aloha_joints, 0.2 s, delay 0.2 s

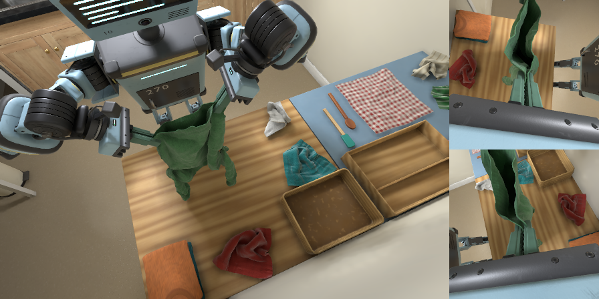R joints 128 41 -69 98 118 -77 -17, 483 -82 1248, 11 67 -74, 99 -15 2, 3. L joints 131 30 -63 79 122 -101 -30, 479 95 1288, -8 -53 -85, -99 12 2, 3. Torso joints 436. Base. Camera 814 3 1704, -45 13 -88, 37 93 -5
[2.281, 0.515, -1.101, 1.385, 2.127, -1.758, -0.530, 0.03, 2.228, 0.708, -1.200, 1.705, 2.065, -1.345, -0.291, 0.03, 0.436, 0.000, 0.000, 0.000]

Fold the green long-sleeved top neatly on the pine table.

[2.286, 0.551, -1.155, 1.460, 2.086, -1.699, -0.438, 0.05, 2.355, 0.593, -1.266, 1.501, 2.142, -1.609, -0.439, 0.05, 0.435, 0.000, 0.000, 0.000]
